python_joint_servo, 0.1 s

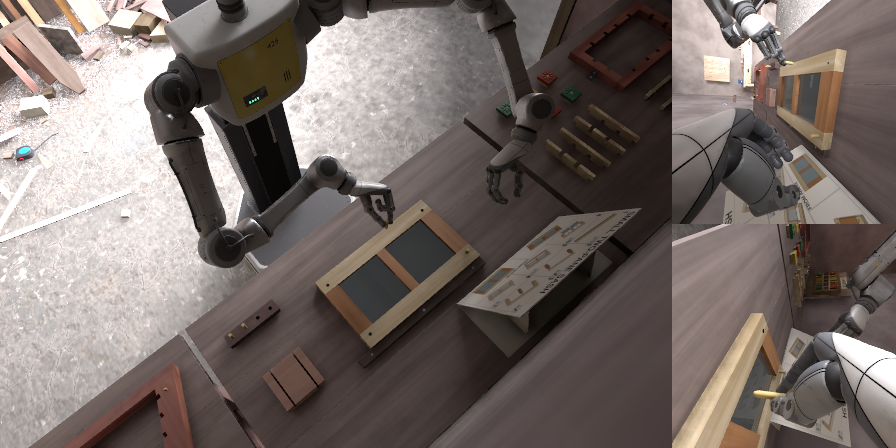R joints 48 28 -89 115 -15 -69 24, 536 62 105, 75 -17 -65, 25 97 3, 0, tips 17 41 134, 17 61 136, 7 49 68, -11 47 61. L joints 71 70 -106 76 5 42 9, 719 336 174, 66 -24 -71, 34 94 0, 30, tips 15 -27 134, 25 -73 135, 6 -74 135, -11 -74 131. Torso joints 786. Base. Camera 1029 -380 1388, -40 23 -89, 62 78 -8
right.servo_j([0.835, 0.483, -1.551, 2.016, -0.257, -1.204, 0.413])
right.gripper.move(0.000)
right.move_thumb(0.017, 0.041, 0.134)
right.move_index(0.017, 0.061, 0.136)
right.move_middle(0.007, 0.049, 0.068)
right.move_ring(-0.011, 0.047, 0.061)
left.servo_j([1.240, 1.224, -1.857, 1.324, 0.090, 0.727, 0.151])
left.gripper.move(0.030)
left.move_thumb(0.015, -0.027, 0.134)
left.move_index(0.025, -0.073, 0.135)
left.move_middle(0.006, -0.074, 0.135)
left.move_ring(-0.011, -0.074, 0.131)
torso.move(0.786)
base.move(0.000, 0.000, 0.000)

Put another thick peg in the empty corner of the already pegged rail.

right.servo_j([0.884, 0.366, -1.555, 1.911, -0.220, -1.182, 0.408])
right.move_thumb(0.018, 0.056, 0.128)
right.move_index(0.020, 0.045, 0.130)
right.move_middle(0.007, 0.048, 0.068)
right.move_ring(-0.011, 0.046, 0.061)
left.gripper.move(0.031)
left.move_thumb(0.014, -0.026, 0.134)
left.move_ring(-0.011, -0.075, 0.131)
